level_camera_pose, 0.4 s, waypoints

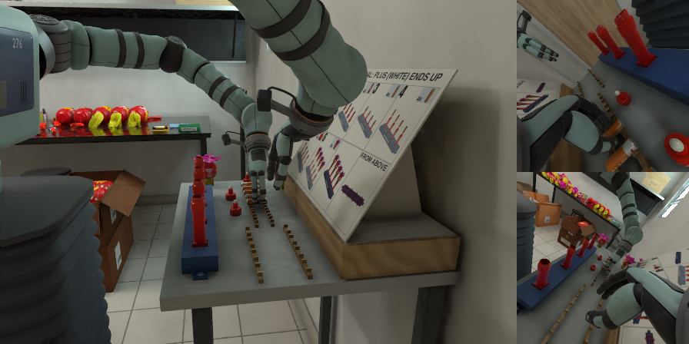R 29 175 570, -23 97 -3, -11 0 99, 30, tips 13 18 105, 18 60 105, 4 61 105. L -6 299 825, 0 100 0, -15 0 99, 21, tips 12 -23 104, 18 -56 105, 3 -57 106. Base. Camera 1107, 0 28 96, 100 0 0
R507544393477597497489500599030t500500500i500500500m500500500 L499575456500600500485500599021t500500500i500500500m500500500 B500500500

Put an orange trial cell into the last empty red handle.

R507544392477597497489500599031t500499500i500499500 L499577456501600500485500599006t500494500i500509500m501510500
